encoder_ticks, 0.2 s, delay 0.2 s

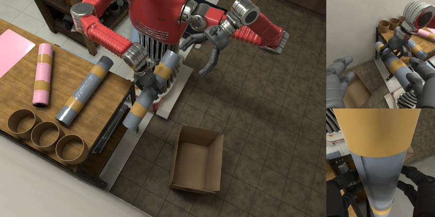R joints 115 -7 -82 68 105 -85 1, 509 200 931, -4 28 -96, 26 93 26, 61, tips 19 -39 146, 18 38 146, -18 40 146, -18 -40 146. L joints 16 94 51 125 -64 82 -69, 411 324 1134, 65 -40 -64, -47 -88 6, 111, tips 18 64 147, 18 -63 147, -18 -63 147, -18 63 147. Torso joints 249. Camera 950 414 1851, -39 -13 -91, -45 89 7
3352,1971,1119,2822,3242,1075,2065,61,19,-39,146,18,38,146,-18,40,146,-18,-40,146,2235,3120,2627,3466,1325,2976,1262,111,18,64,147,18,-63,147,-18,-63,147,-18,63,147,249

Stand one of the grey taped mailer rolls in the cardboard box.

3291,1924,1160,2738,3324,1098,2110,47,18,-4,135,18,-12,125,-18,-12,126,-18,10,126,2237,3160,2629,3427,1363,3043,1248,112,18,64,147,18,-64,147,-18,-64,147,-18,64,147,250
